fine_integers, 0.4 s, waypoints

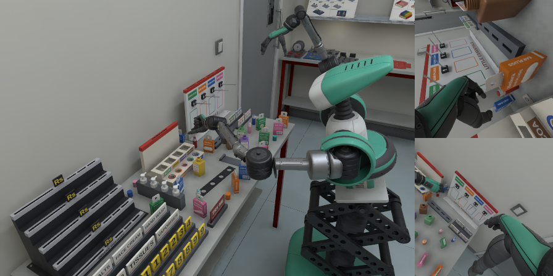R 444 -399 1237, 0 0 -100, 100 0 0, 96, tips 15 -12 123, 21 106 124, 4 106 125, -13 107 122, -28 104 102. L 773 -40 919, 87 9 -49, -4 99 10, 18, tips 15 -24 124, 15 -70 126, 6 -43 74, -10 -40 66, -21 -39 60. Base. Camera 222 1205 1675, 30 -81 -51, -94 -34 -3
44382,-39917,123676,-22198,-22211,13,9600,1497,-1205,12306,2110,10564,12424,396,10632,12533,-1254,10668,12163,-2814,10435,10223,77343,-4000,91893,142,20842,1275,1761,1473,-2383,12433,1526,-6964,12567,597,-4325,7432,-982,-4035,6618,-2137,-3928,5961,0,0,0

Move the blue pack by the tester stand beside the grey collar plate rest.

44378,-39916,123680,-22201,-22214,9,9600,1492,-1200,12307,2113,10562,12425,393,10631,12533,-1256,10666,12164,-2816,10434,10224,82720,-4204,87476,4,20899,1248,1749,1484,-2383,12450,1507,-6997,12569,591,-4321,7437,-985,-4037,6623,-2115,-3928,5971,5,-2,2
